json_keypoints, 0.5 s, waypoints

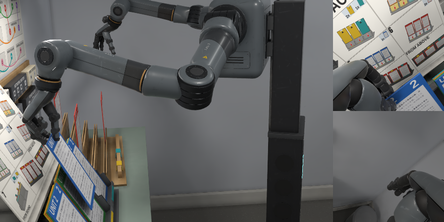R 723 -394 357, 0 0 -100, 91 -42 0, 96, tips 17 -13 122, 29 106 123, 6 107 125, -18 107 121. L 455 554 289, -33 -14 -93, -88 -31 36, 0, tips 17 -39 123, 24 -53 124, 6 -52 124, -14 -43 56. Base. Camera -176 1572 689, 29 -92 -28, -96 -29 -4
{"right": {"points": [723.0, -394.0, 477.1, 670.3, -369.9, 357.1, 775.7, -418.5, 357.2], "thumb": [16.9, -12.7, 121.9], "index": [29.1, 106.0, 123.5], "middle": [5.6, 107.0, 124.6], "ring": [-18.0, 106.8, 121.1]}, "left": {"points": [495.4, 570.7, 401.3, 446.5, 551.2, 293.0, 464.0, 557.4, 285.8], "thumb": [16.5, -39.4, 122.9], "index": [24.0, -52.6, 124.4], "middle": [5.6, -52.2, 123.8], "ring": [-13.6, -43.1, 56.2]}, "base": [0.0, 0.0, 0.000]}

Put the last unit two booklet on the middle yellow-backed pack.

{"right": {"points": [722.8, -394.1, 477.1, 670.2, -370.1, 357.0, 775.5, -418.6, 357.1]}, "left": {"points": [475.3, 563.3, 377.9, 434.8, 545.3, 266.0, 452.8, 551.9, 260.2], "thumb": [22.3, -71.6, 106.7], "index": [23.0, -35.6, 116.0], "middle": [5.6, -36.6, 114.7], "ring": [-13.5, -43.2, 56.2]}, "base": [0.1, 0.1, 0.000]}
